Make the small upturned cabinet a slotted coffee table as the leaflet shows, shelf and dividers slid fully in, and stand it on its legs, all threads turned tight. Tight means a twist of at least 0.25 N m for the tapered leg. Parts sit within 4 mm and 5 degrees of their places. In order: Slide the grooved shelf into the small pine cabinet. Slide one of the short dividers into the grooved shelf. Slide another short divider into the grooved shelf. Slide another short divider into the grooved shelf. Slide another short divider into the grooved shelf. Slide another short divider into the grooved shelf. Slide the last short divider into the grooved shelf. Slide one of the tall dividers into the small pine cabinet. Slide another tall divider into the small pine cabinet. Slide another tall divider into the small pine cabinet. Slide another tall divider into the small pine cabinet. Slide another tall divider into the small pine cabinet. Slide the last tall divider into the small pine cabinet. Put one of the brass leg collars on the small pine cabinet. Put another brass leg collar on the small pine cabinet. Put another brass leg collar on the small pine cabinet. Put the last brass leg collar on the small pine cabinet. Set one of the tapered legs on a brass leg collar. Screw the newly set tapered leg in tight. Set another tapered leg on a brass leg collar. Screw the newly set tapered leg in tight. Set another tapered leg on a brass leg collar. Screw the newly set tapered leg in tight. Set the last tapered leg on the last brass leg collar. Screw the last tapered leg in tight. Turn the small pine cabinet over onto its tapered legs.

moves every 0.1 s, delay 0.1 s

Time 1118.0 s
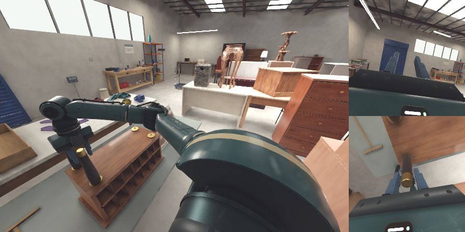C529 R411593332499600500537501593038e484551344 L361497232428454551558500581042e405550134 E440529

R500500500500446500500
R500500500500446500500
R500500500500445500500e501494501
R500500500500445500500
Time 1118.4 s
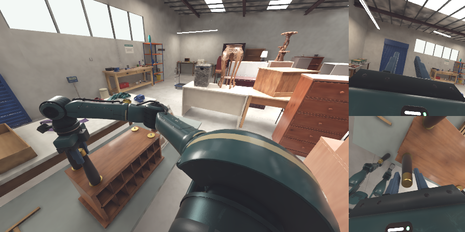C529 R411593332499600499457500590038e484550344 L361497232428454551558500581042e405550134 E440529

R500499501500445500500
R500500500500445500500
R500500500500445501500
R500500500500445501500
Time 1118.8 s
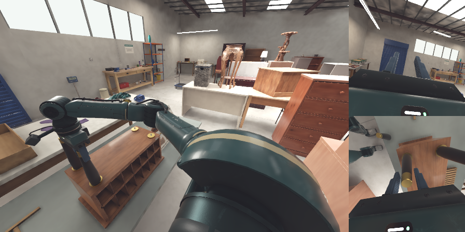C529 R411593332499600499405499530038e485549344 L361498232428454551558500581042e405550134 E440529

R500501500501445500500e499496500
R500501500501445500500
R500500500500445500500
R500500500500445500500
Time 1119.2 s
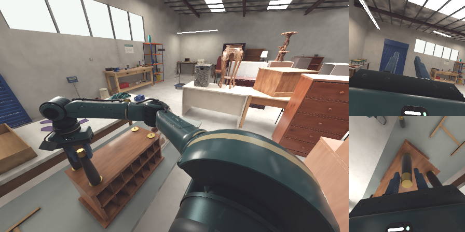C529 R411593332499600500413499450038e485549344 L361498232428454551558500581042e405550134 E440529

R500500500500445500500
R500500500500445500500e502497501
R500500500500449500500
R500499500500468500500
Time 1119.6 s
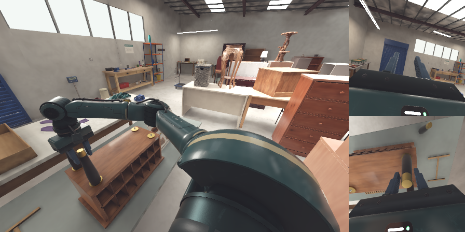C529 R411593332499600500477499403038e485548344 L361498232428454551558500581042e405550134 E440529

R500499500500488500500
R500500500
hold
hold
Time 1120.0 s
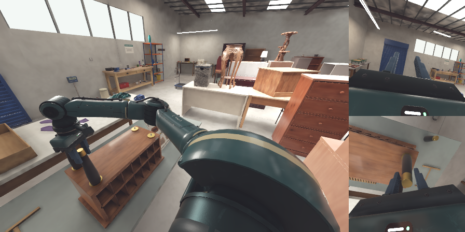C529 R411592332499600500497500400038e485548344 L361497232428454551558500581042e405550134 E440529

hold
R500500500500501500462
hold
R500500500500500500500
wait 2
